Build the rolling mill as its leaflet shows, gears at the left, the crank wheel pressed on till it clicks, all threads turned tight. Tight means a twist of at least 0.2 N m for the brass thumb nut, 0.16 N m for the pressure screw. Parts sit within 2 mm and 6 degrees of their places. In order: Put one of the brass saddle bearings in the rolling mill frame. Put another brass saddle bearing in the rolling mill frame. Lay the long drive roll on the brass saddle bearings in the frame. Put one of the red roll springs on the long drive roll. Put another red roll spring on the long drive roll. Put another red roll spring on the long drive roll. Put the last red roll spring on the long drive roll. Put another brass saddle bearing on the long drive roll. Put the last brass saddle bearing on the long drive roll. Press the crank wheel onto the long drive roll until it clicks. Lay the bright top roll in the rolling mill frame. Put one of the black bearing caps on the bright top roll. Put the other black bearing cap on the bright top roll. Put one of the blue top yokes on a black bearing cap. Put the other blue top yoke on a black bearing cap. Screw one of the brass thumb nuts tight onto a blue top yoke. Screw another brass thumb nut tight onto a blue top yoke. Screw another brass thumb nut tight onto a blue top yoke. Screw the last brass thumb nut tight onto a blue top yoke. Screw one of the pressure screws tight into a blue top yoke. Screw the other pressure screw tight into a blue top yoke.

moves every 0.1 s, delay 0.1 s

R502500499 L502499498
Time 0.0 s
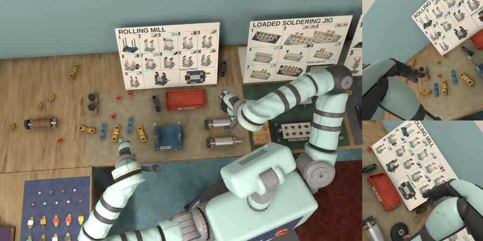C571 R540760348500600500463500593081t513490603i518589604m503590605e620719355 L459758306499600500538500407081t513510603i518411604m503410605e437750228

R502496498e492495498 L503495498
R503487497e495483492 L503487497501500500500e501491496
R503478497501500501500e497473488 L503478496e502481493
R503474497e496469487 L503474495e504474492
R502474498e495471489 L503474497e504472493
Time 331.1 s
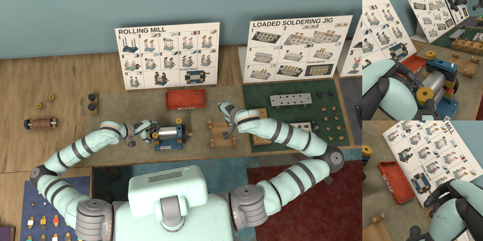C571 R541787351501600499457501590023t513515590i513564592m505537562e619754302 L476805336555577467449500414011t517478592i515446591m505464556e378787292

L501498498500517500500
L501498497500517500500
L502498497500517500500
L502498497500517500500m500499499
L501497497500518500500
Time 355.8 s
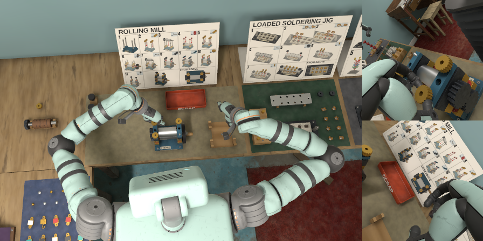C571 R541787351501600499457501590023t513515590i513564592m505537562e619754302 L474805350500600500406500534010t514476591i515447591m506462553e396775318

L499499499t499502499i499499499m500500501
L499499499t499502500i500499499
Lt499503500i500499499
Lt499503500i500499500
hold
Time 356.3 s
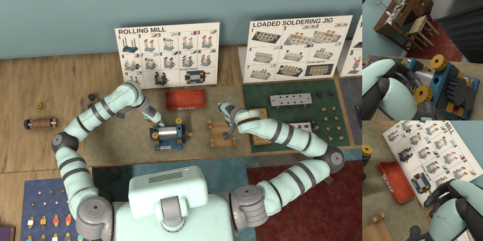C571 R541787351500600499457501590023t513515590i513564592m505537562e619754302 L474805350500600500410500544014t514479591i515444591m505462553e398774319

Lt500500499i500499500
L495498497t500499500
L490497495
L484497493
L483498490i500503499
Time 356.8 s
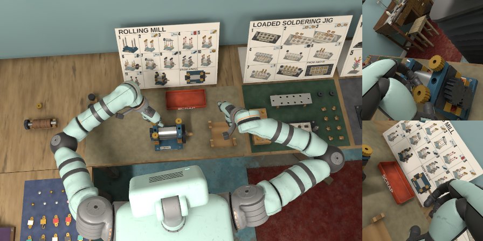C571 R541787351500600499457501590023t513515590i513564592m505537562e619754302 L473804349500600500410500544017t513481590i514441592m505462553e397774318

L501499486
L521499486i500502499m500500501
L521499499i500499500m500501504
L511499514t501500500m500500505
L511498518m500500505
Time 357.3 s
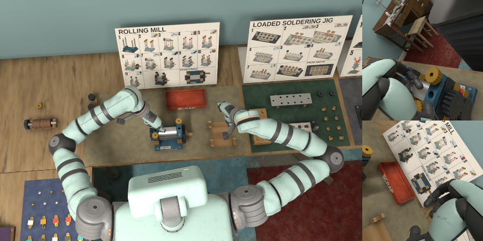C571 R541787351501600499457501590023t513515590i513564592m505537562e619754302 L475804345500600500410500544016t514481591i514443591m505462554e397774318

L514499518500500500500t495498499m500501504
L500499518t492495498m500501503
L483499514t493494497
L482498498t498498499
L488498482m500500501
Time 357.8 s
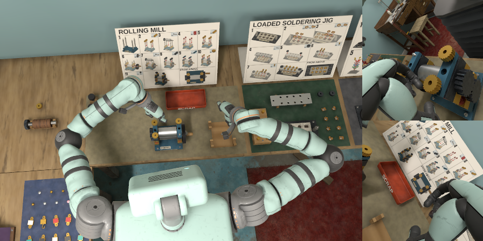C571 R541787351500600499457501590023t513515590i513564592m505537562e619754302 L474805355500600499410500544015t513480590i514442591m505464561e401773321

L486498479t502501500
L483499481
L500500482i501506498
L521499485
L521499500i500501500m500500501
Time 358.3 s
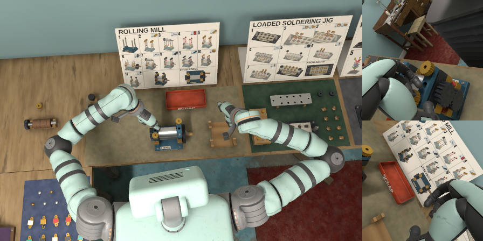C571 R541787350501600499457501590023t513515590i513564592m505537562e619754302 L470804345500600500410500543015t514480590i514441591m505464561e393774316

L512499515i500500501
L512499518e519502510
L514499518t495499500e521503511
L499499518t490495499
L483499515t491494498
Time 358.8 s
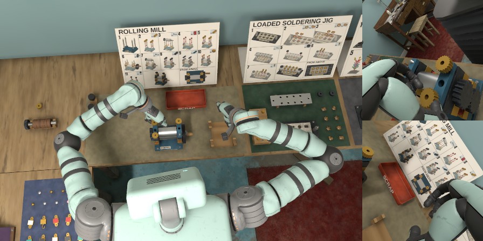C571 R540787350501600499456501590023t513515590i513564592m505537562e619755303 L477804351500600500410500543020t521485592i514442592m505464562e402774321

L483498499t496497499
L489498482t500499500
L486498478t502501500
L483499480
L500500482i501506498
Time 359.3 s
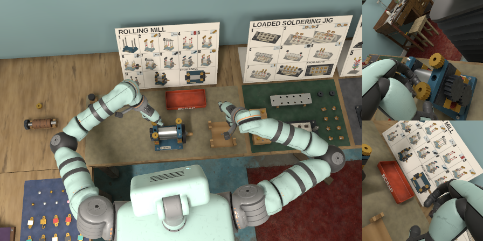C571 R542787351500600499457501590023t513515590i513564592m505537562e620754302 L471804349500600500410500543017t513479590i513436593m505464562e396774318

L521500486
L521499500i500500499
L512498514
L512498518i500499500
L514499517
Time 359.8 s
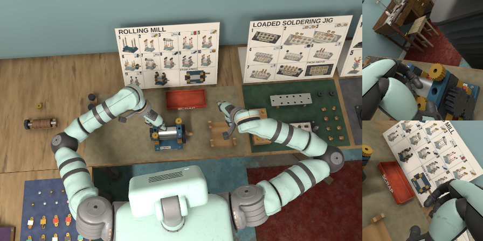C571 R541787351500600499457501590023t513515590i513564592m505537562e619754302 L476805347500600500410500543017t519482591i514442591m505464562e398774319

L500499517t494495498
L483499514t493494497
L481498498t497497499
L488498482t499499500
L486499479
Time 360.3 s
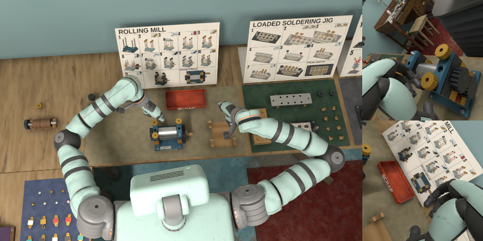C571 R542787351500600499457501590023t513515590i513564592m505537562e619754302 L473805354500600499410500544015t513479590i514441591m505464562e399773320

L483499482t501501500i500504499
L501499483t501501500i501507499
L522500485
L521500499i500501500
L511498514i500499500
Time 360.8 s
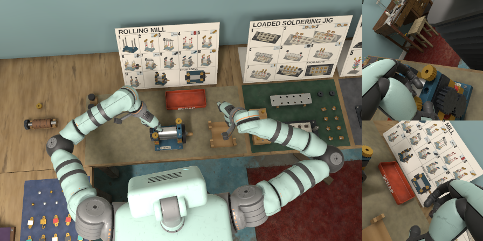C571 R540787351501600499457501590023t513515590i513564592m505537562e619754302 L473805344500600500410500544015t514480590i514442591m505464562e395775317

L511498518
L514499518t495498500
L500499518t493496498
L483499514t493494497
L482498498t497497499
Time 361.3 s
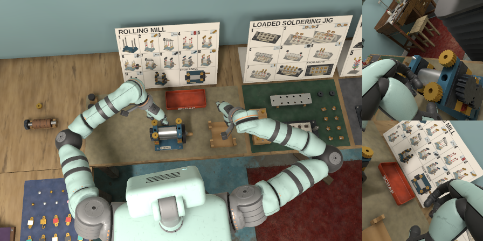C571 R540787351501600499457501590023t513515590i513564592m505537562e619755303 L476805353500600499410501544017t515482591i514441591m505464562e402773321

L488498482t499499500
L486498479
L480499483t501501500
L485500490i501507498
L494499497
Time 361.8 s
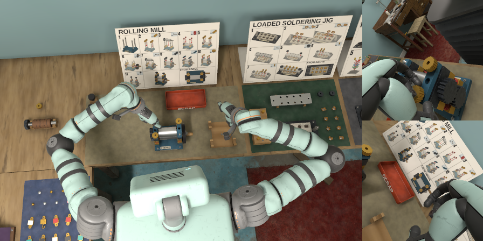C571 R541787350500600499457501590023t513515590i513564592m505537562e619754302 L469805348500600500410500544016t513479590i514438592m505464562e393773316

Li500501500
hold
hold
hold
L515499490
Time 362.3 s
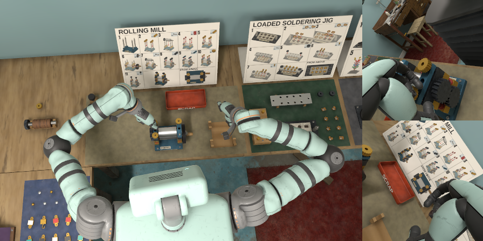C571 R541787351500600499457501590023t513515590i513564592m505537562e619754302 L467805347500600500410500544015t514480590i514442591m505464562e392773315

L529499486
L522499500
L510498515e516503508
L511498518
L514499518t495499500
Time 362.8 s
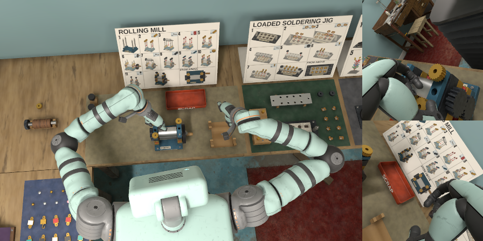C571 R541787350501600499457501590023t513515590i513564592m505537562e619754302 L476805347500600499410500543016t520481591i514442591m505464562e398775319

L500499519t491495498
L484499515t493494497
L482498498t497497499
L488498482t500499500
L485498479t501501500
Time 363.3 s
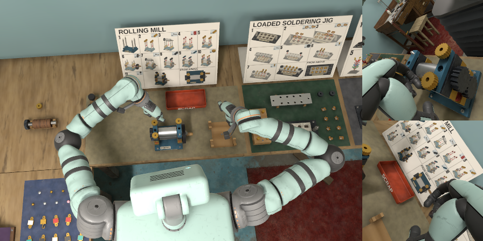C571 R542787351500600499457501590023t513515590i513564592m505537562e619754302 L473805354500600499410500544014t513479590i514442591m505464562e399774320

L483499481t501501500
L501500482i501507498
L521500485
L521499500i500501500
L511498515
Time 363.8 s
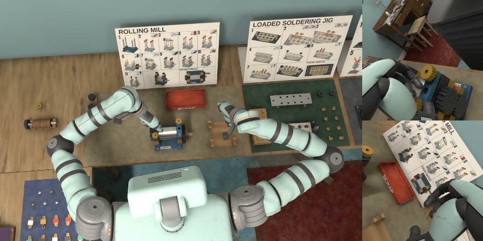C571 R540787351501600499457501590023t513515590i513564592m505537562e619754302 L473805344500600500410500544015t514480590i514442591m505464562e395775317

L511498518i500499500
L514499517
L500499517
L483499514t494494497
L482498498t498498499
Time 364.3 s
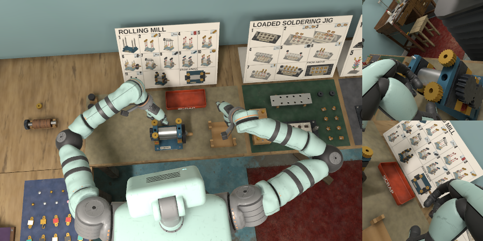C571 R540787351501600499457501590023t513515590i513564592m505537562e619754302 L477805353500600499410501544016t515481591i514441591m505464562e402774321

L488498482
L486498479t501501501
L483499481
L501500483i501507499
L522500485
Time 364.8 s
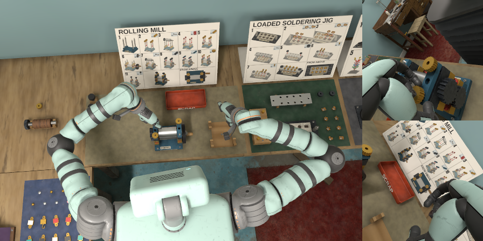C571 R541787350500600499457501590023t513515590i513564592m505537562e619754302 L469805347500600500410500543016t513480590i514439592m505464562e393774316

L521499499i500501500
L511498515
L511498518i500499500
L514499517t495497499
L500499517
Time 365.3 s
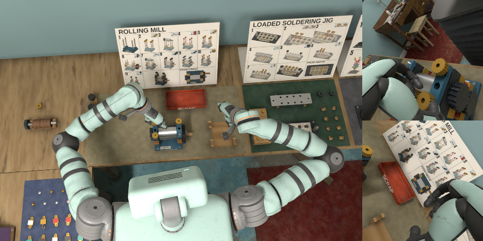C571 R540787350501600499456501590023t513515590i513564592m505537562e619754302 L476805349500600500410500543019t520485593i514442591m505464562e400774320

L482499514t495494497
L481498498t499498499
L488498482
L486498479t501501500
L483499481
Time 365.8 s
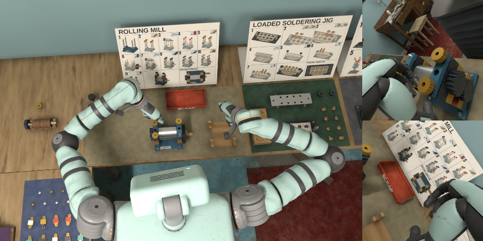C571 R542787351500600499457501590023t513515590i513564592m505537562e620754302 L473805352500600500410500543016t513479590i513437592m505464562e397774319

L501499483i501507498
L522499485
L521499500i500501500
L511499515e516503509
L512499518
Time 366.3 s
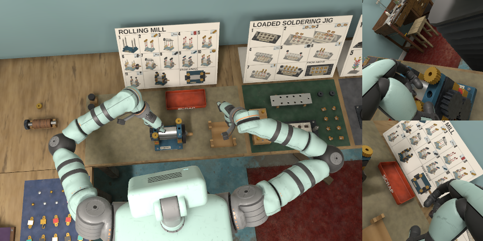C571 R541787351501600499457501590023t513515590i513564592m505537562e619754302 L475805345500600500410500544015t514480590i514442591m505464562e397774318

L514499518t495498500i500499500
L500499518t491495498
L483499514t493494497
L482498498t497498499
L488498482t500500501
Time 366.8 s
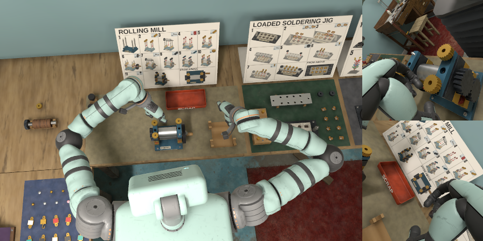C571 R541787351500600499457501590023t513515590i513564592m505537562e619754302 L474805355500600499410500544015t514480590i514441591m505464562e401774321

L486499479t501501501
L483499481
L501499482i501507499
L522500485
L521499500i500501500
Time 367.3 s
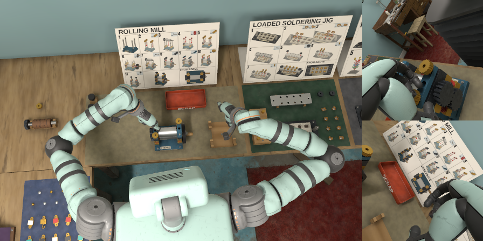C571 R541787350501600499457501590023t513515590i513564592m505537562e619754302 L470805345500600500410500543016t514480591i514441591m505464562e394775316

L511498514
L511498518
L517499516t495497499
L515499511t490495498
Lt486492497
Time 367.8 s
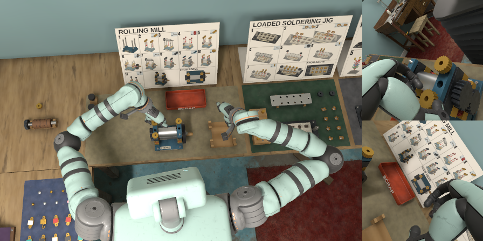C571 R540786350501600499456501590023t513515590i513564592m505537562e619755303 L477805350500600500410500543021t526486593i514442591m505464562e402774321

Lt489490495
Lt495493496
Lt500499500
Lt502502501
Lt503503502
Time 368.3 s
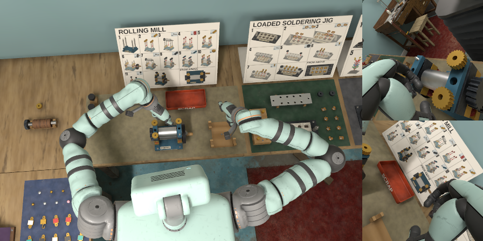C571 R542787351500600499457501590023t513515590i513564592m505537562e620754302 L481805352500600500410500544012t511477589i514442591m505464562e404774322

L497499499
L497499498
L498498498
Lt501501500
hold
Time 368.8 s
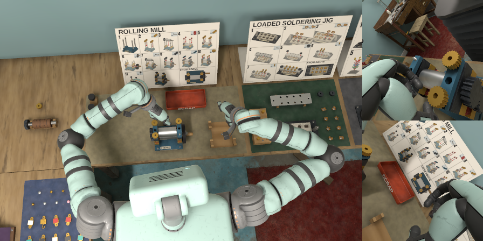C571 R541787351500600499457501590023t513515590i513564592m505537562e619754302 L480805352500600500410500544014t513479590i514442591m505464562e403774322

hold
L490498503t501505500i499496500
L483497506t501507501i499495500
L487497504t501506500
L495498501500499500500t500502500i500498500
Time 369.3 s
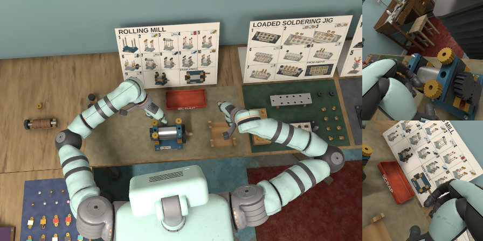C571 R541787351500600499457501590023t513515590i513564592m505537562e619754302 L475805353500600500410500544021t514484591i514438592m505464562e401774321

L498499498498495501500
L499499497496490501500t499499500
L498499496495486501500
L497499495494484501500
L497498494493483501500
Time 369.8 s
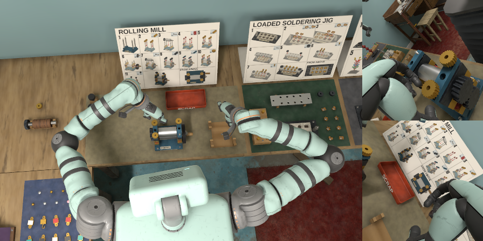C571 R541787351500600499457501590023t513515590i513564592m505537562e619754302 L474805352499600493404501528022t513485591i514437592m505464562e398773319

L496498494493483501500
L497499495493483501500
L497499496493483501500
L498499496493483500500
L498499497493483499500
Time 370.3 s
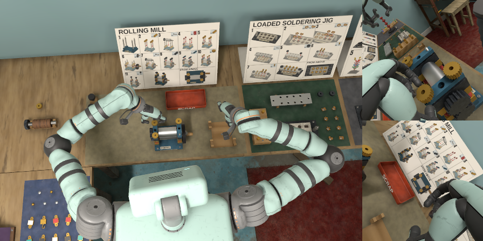C571 R541787351500600499457501590023t513515590i513564592m505537562e619754302 L473805350502598480400500495022t513485591i514437592m505464562e393772316

L498498498493484498500
L499498499494484497500
L499499499494483497500e493506492
L499499499494483498500
L499499499493483498500
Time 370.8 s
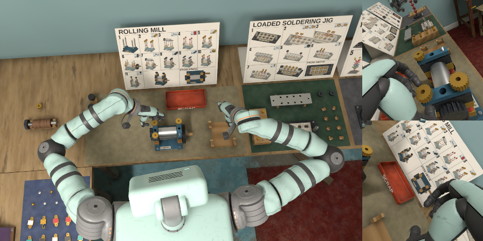C571 R541787351500600499457501590023t513515590i513564592m505537562e619754302 L473804349514594470407502463022t513485591i514437592m505464562e388773312

L499499499493483497500
L499499499494484497500
L499499499495484496500
L499499499495483495500
L499499498495483495500
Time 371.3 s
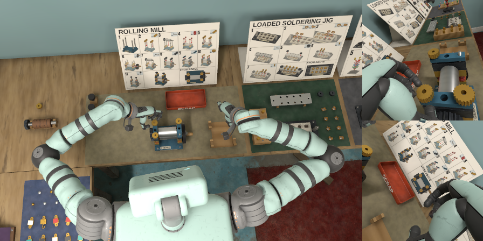C571 R541787351500600499457501590023t513515590i513564592m505537562e619754302 L473804349530589466424501435022t513485591i514437592m505464562e383774307

L498499498496483495500
L499499498496483494500
L499499499496483494500
L499499499496484494500
L499499498497484494500
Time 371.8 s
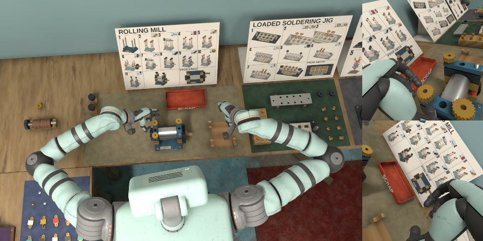C571 R541787351500600499457501590023t513515590i513564592m505537562e619754302 L473804349550582472449501414022t513485591i514437592m505464562e378775301

L500499498497485495500
L500499498497488496500
L500499499498491497500
L500499499
hold
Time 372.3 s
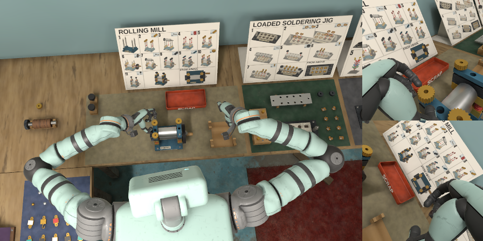C571 R541787351500600499457501590023t513515590i513564592m505537562e619754302 L474804349561576481470500405022t513485591i514437592m505464562e376778297

L500498499500500500500
hold
L500499499
L502500499
L504500500
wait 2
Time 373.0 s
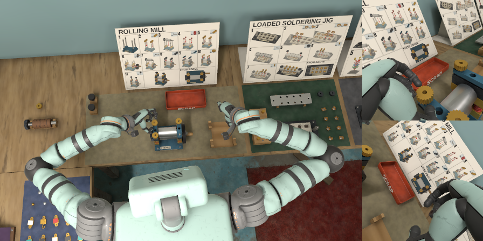C571 R541787351501600499457501590023t513515590i513564592m505537562e619754302 L475805349562576480470500405022t513485591i514437592m505464562e377779298

Lt500498500i500503500
Lt501496500i501505500
Lt501495500
Li501505500
Lt500497500i500505500
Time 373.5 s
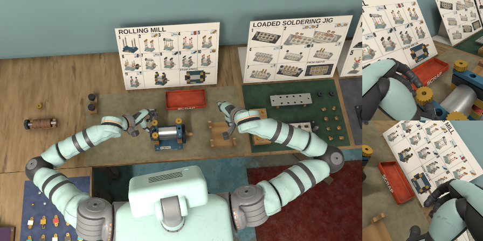C571 R541787351501600499457501590023t513515590i513564592m505537562e619754302 L475805349562576481470500405016t514481591i514441592m505464562e377779298

Li500505500
Lt500498500i500503500
Lt500501500i500501500
Lt501493497i502509496m500500499
Lt501484493i503516491m500500497
Lt503478489i505521486
L500499498500506500500m500500497
L500499499500513500500t503477488i505523485m500500497
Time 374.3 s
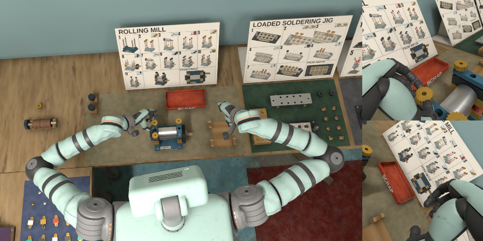C571 R541787351500600499457501590023t513515590i513564592m505537562e619754302 L475805349561576480469500405011t514478590i514445592m505464560e377779298

L500499499500516500500
L501499499501517500500m500500497
L501498498501517500500
L501498498500516500500
L502498497500517500500t499477486i505522487m500500498
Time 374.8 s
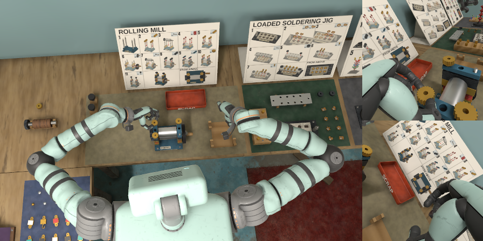C571 R541787351501600499457501590023t513515590i513564592m505537562e619754302 L474805350552577463442500419010t518478592i515446591m506464556e379776301

L502498497500517500500
L502498497500517500500
L501498497500517500500m500499498
L501498497500518500500
L502498497500517500500
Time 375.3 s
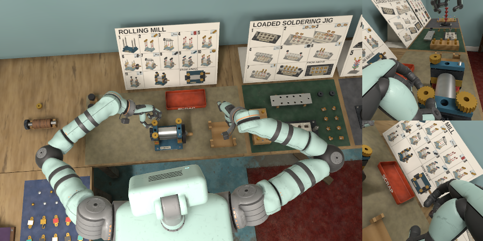C571 R541787351501600499457501590023t513515590i513564592m505537562e619754302 L474805349539576448420501440010t518477592i515446591m506463553e385778307

L501498496500510500500
L501498496500504501500
hold
Lt498477485i505522486
L501498496500502500500
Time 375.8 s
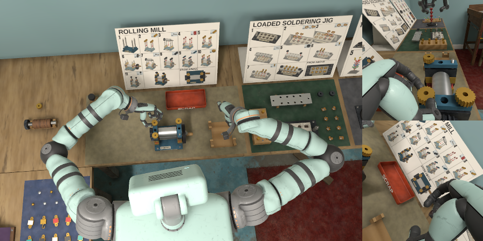C571 R541787351501600499457501590023t513515590i513564592m505537562e619754302 L474805349532576444413500450011t518477592i515446591m506463553e388778311

L501498496500508500500
L501498496500515500500
L501498496500518501500
L501498496500517501500
L501498496501511500500t497477484
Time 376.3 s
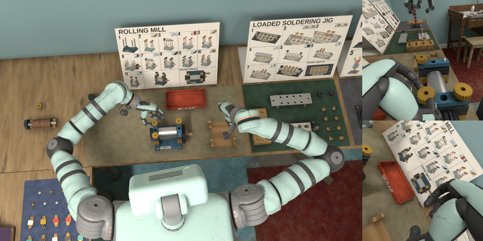C571 R541787351500600499457501590023t513515590i513564592m505537562e619754302 L474805349521576439405500468011t518478592i515446591m506463553e393777315

hold
L500498495500502501500
hold
hold
L500498495500508500500
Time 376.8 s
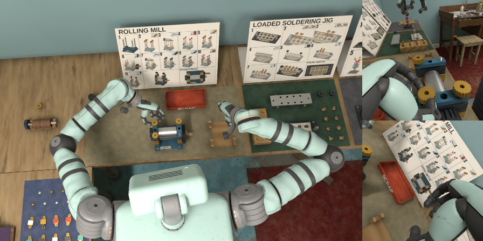C571 R541787351500600499457501590023t513515590i513564592m505537562e619754302 L474805349518576438404500473011t518478592i515446591m506463553e396776317

L501498495501515500500
L501498496501518501500
L500498496500517501500
L500499497500511501500
hold
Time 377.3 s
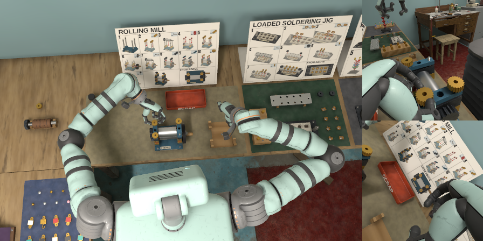C571 R541787351500600499457501590023t513515590i513564592m505537562e619754302 L474805349502576435400500497011t517477592i515446591m506463553e403774321

Lt497477484
hold
Lt498481489i503518491
Lt498493497i501507498
Lt500501500i499500500
L499498498t500502500i499499500
Lt500502500i499498500
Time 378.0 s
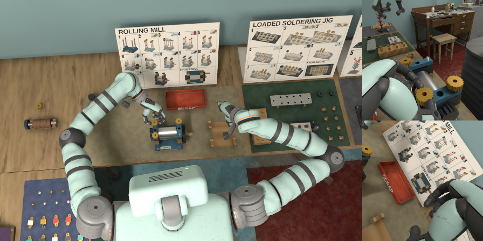C571 R541787351500600499457501590023t513515590i513564592m505537562e619754302 L474805348501576436400500499012t517479593i514445592m506463553e404774322

Lt500502500i500497500
Lt499505499i499494499m500500501
Lt498506499i499492500m500501505
Lt497504499i499495500m500500506
Lt498501499m500500505
L499499499500499499500t498500499m500500505
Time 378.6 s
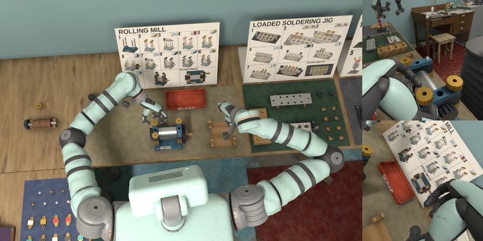C571 R541787351500600499457501590023t513515590i513564592m505537562e619754302 L474805349500576436400500499022t515485592i514437592m506463557e404774322

L499499499500492500500
L499499498500485500500m500500503
L499498498501482500500
L498498499500482500500
L498499499500482499500
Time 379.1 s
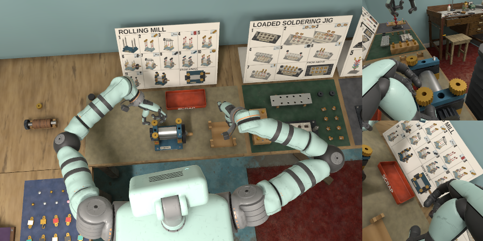C571 R541787351500600499457501590023t513515590i513564592m505537562e619754302 L474805349512577437402500481022t513485591i513437592m506463562e398776318

L499499499500481499500
L499498498500481500500
L498498498500482500500
L498499498500482500500
L499499498500482500500
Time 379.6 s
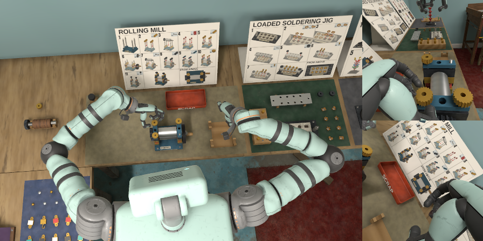C571 R541787351500600499457501590023t513515590i513564592m505537562e619754302 L474805349533577445415500448022t513485591i513437592m506463562e388778310

L499499499500482499500
L499499499500482499500
L499498498500482500500
L499499498500482500500
L500499498500482500500
